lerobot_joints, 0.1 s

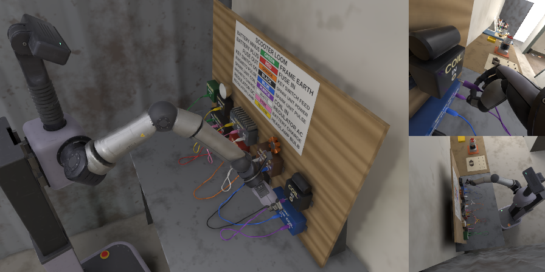R joints 128 18 -26 81 115 26 -30, 542 -525 192, 50 -18 -85, -34 -94 0, 2, tips 15 27 90, 16 47 92, 6 37 56, -9 35 50. Torso joints 799. Base. Camera -59 -913 1062, 46 61 -65, 79 -61 0
{"j1.pos": 128.5, "j2.pos": 17.6, "j3.pos": -25.9, "j4.pos": 80.8, "j5.pos": 114.8, "j6.pos": 26.4, "j7.pos": -30.4, "grip.pos": 3, "thumb_x.pos": 14.9, "thumb_y.pos": 26.9, "thumb_z.pos": 90.5, "index_x.pos": 15.8, "index_y.pos": 46.8, "index_z.pos": 91.9, "middle_x.pos": 5.7, "middle_y.pos": 37.2, "middle_z.pos": 55.8, "ring_x.pos": -8.6, "ring_y.pos": 35.0, "ring_z.pos": 49.7, "t1.pos": 798.6, "forward.pos": 0.0, "left.pos": 0.0, "turn_left.pos": 0.0}

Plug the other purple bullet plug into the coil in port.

{"j1.pos": 128.0, "j2.pos": 21.3, "j3.pos": -22.0, "j4.pos": 75.8, "j5.pos": 117.3, "j6.pos": 32.1, "j7.pos": -38.1, "grip.pos": 0, "thumb_x.pos": 15.3, "thumb_y.pos": 30.1, "thumb_z.pos": 89.0, "index_x.pos": 16.4, "index_y.pos": 42.9, "index_z.pos": 90.0, "middle_x.pos": 5.7, "middle_y.pos": 36.5, "middle_z.pos": 55.3, "ring_x.pos": -8.6, "ring_y.pos": 35.0, "ring_z.pos": 49.8, "t1.pos": 798.6, "forward.pos": 0.1, "left.pos": 0.0, "turn_left.pos": 0.0}
